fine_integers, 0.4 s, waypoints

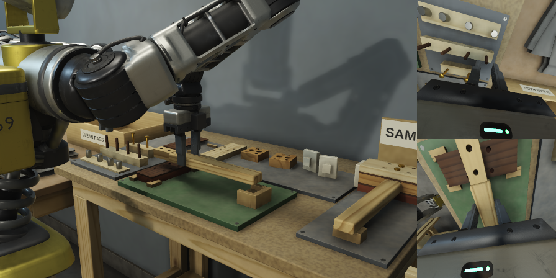R 349 -75 931, 0 0 -100, 100 1 0, 35. L 358 275 954, 0 0 -100, 0 100 0, 24. Base. Camera -303 -725 1220, 72 65 -26, 67 -75 -1
34856,-7461,93086,-22129,-22273,-50,3524,35811,27484,95401,31,-31397,-4,2415,0,0,0

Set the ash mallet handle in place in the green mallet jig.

34889,-7484,92634,-22158,-22227,-21,0,35814,27487,95396,38,-31402,-14,2415,-9,5,0
